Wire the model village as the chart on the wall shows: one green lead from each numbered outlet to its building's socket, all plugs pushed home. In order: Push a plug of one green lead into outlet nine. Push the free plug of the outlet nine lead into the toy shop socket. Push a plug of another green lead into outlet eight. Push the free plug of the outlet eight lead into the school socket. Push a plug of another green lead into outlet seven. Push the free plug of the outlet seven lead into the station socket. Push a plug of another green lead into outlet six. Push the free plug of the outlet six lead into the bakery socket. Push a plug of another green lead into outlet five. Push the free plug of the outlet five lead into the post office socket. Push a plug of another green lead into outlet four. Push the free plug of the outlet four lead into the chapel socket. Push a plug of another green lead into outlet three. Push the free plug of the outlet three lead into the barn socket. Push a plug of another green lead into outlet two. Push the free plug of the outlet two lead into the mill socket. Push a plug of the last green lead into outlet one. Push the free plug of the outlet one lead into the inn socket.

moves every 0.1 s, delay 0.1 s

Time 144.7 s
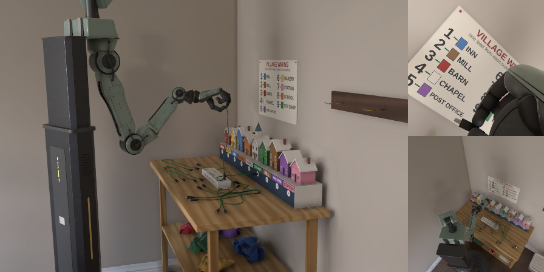C510 R530567827572569492569429511000t523542628i525565631m508554576r487552567e408599788

R511555453464513507500
R502556453464511508500
R491558455464508509500
R479562466464504510500
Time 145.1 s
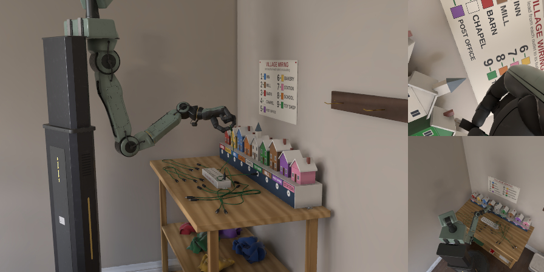C510 R530591805559559445580451533000t523542628i525565631m508554576r487552567e401601784

R471566479466500512500
R471569486473499514500t504517491i503484490
R477568487482500514500t504518490i503483489
R493555481490503512500t504519489i504483488
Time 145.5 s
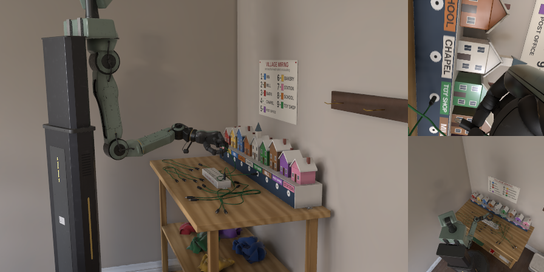C510 R518620796550542424586484548000t523542628i525565631m508554576r487552567e391602778

R506538475495505509500
R509522479498505506500
R506511488499503503500
R503503495
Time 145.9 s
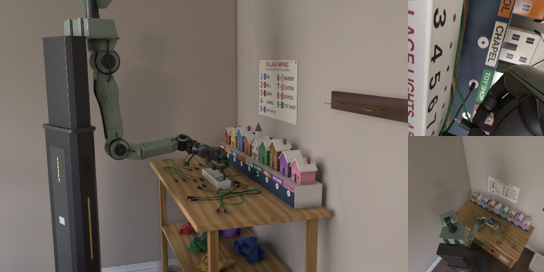C510 R520632787541542419590495543000t523542628i525565631m508554576r487552567e394602779

Rt504517491i504484490
Rt503513494i503488493m500500499
Rt503509496i502492495r500500499
Rt502508496
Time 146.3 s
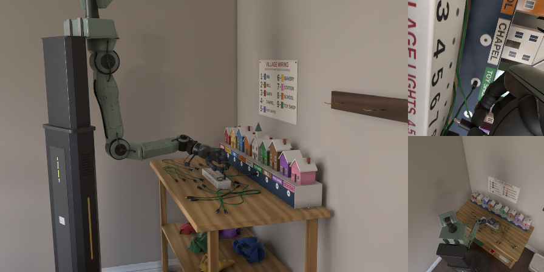C510 R520632787540542419590495543000t524542629i530565632m508554575r487552567e394602779

R500500500500501500500i497491494r499500500
Ri499491495m500500501r500500501
hold
hold
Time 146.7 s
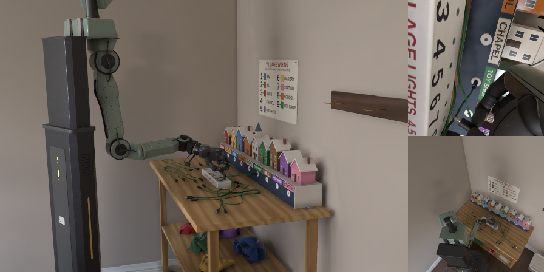C510 R520632787540542419591495542000t524541629i525565631m508554575r486552567e394602779

R504501501497499502500i502493496
R507502501494499503500
R506505501494499502500
R504509501496499502500
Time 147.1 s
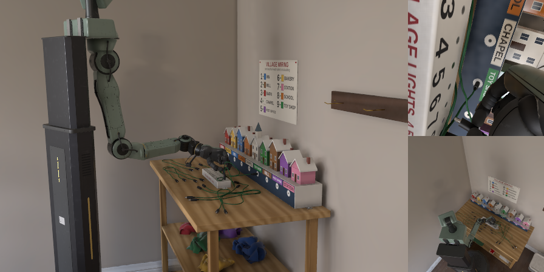C510 R522633787539538416590501543000t524542629i526565631m508554576r487552567e397602781

R502507500
R500503500
R497502498500500500500
R494501496
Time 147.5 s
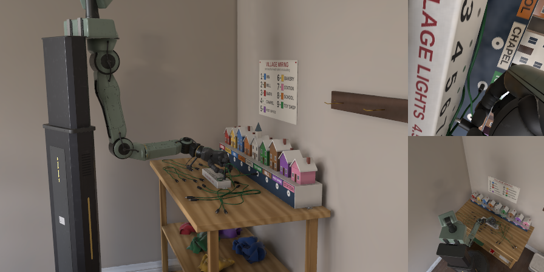C510 R523635787539537416590503543000t524542628i526565631m508554576r487552567e397602781

R490500492i501492495
R486500490
R484500489
R485500489
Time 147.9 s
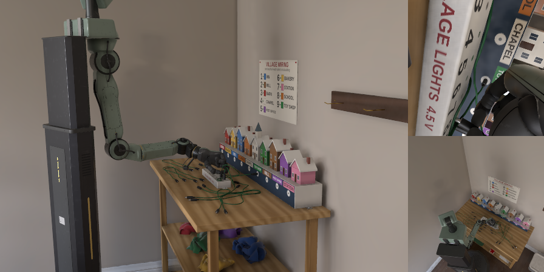C510 R517635783540537416590502544000t524542628i526565631m508554576r487552567e391602778

R489501492t502510496i500491495
R494499495t502509496i500492495
R498495498
R500491500
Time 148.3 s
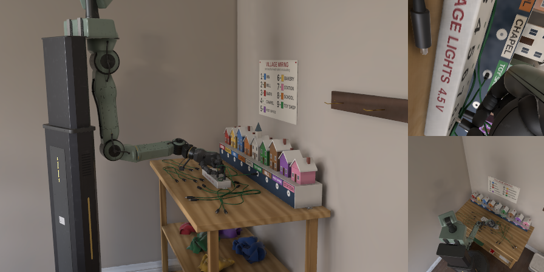C510 R514634780540537416590502544000t524542629i525565631m508554576r487552567e388603776

R504487503
R509486506
R514492510
R516499512
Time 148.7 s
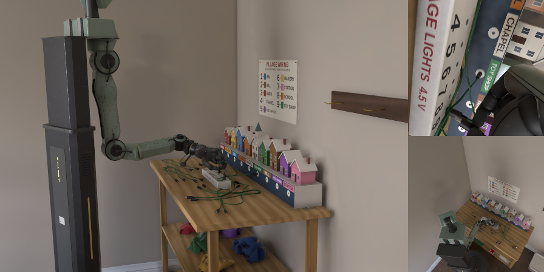C510 R517629783539537416590502543000t524542629i525565631m508554576r487552567e391602778

R512502509
R507501505
R502500502
R500500501
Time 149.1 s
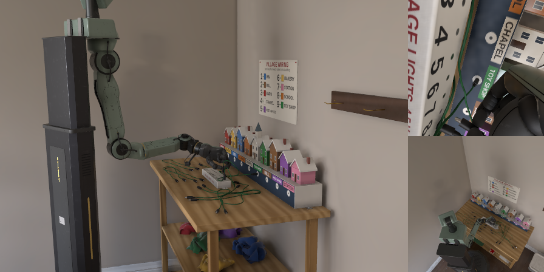C510 R521630785539537416590503543000t524541629i525565631m508554576r487552567e396602780

hold
hold
R499503501497500500500
R498507502495500501500
R498510503495500501500
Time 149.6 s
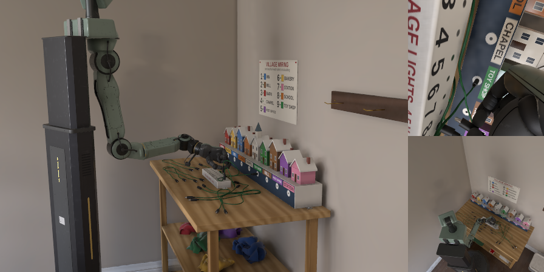C510 R521631786539535415590504543000t524541629i525565631m508554576r487552567e396602780

R499511502496500500500
R500508501498500500500
R500505500
R502502500
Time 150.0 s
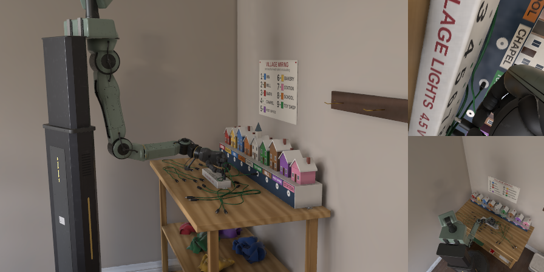C510 R520634786539531413590507543000t524541629i525565631m508554576r487552567e397602781

R505500500
R510499501
R514500501
R515500501
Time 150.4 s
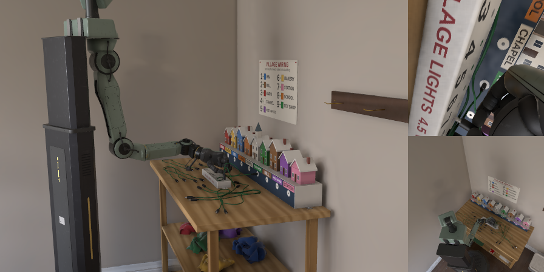C510 R524635787539531413590507543000t524541629i525565631m508554576r487552567e400601783

R514500501
R511500501
R507499501
R503495500
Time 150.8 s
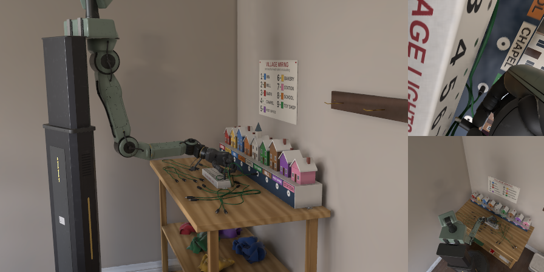C510 R529635787539531413590507543000t524541629i525565631m508554576r487552567e404600784

R500492500
R495488499
R490486499
R484491499
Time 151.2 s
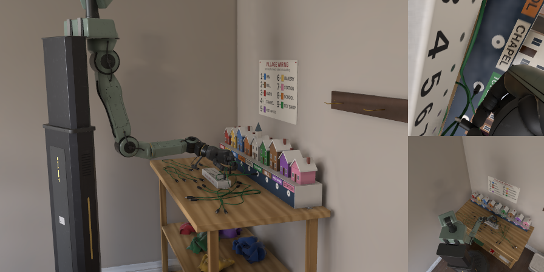C510 R528631787539531413590507543000t524541629i525565631m508554576r487552567e402601783

R481498499
R484502499t501511494i502491494
R491501499t501510495i502491495
R496501499i502492496
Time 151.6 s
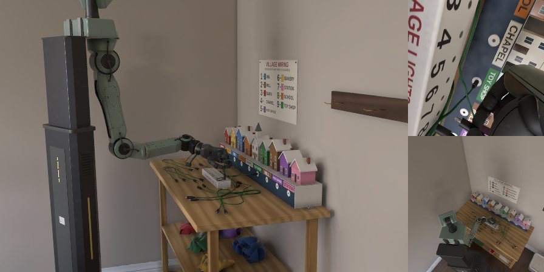C510 R521630786539531413590507543000t524541629i525565631m508554576r487552567e397602781

Rt501509496
R500500500t501509495
hold
hold
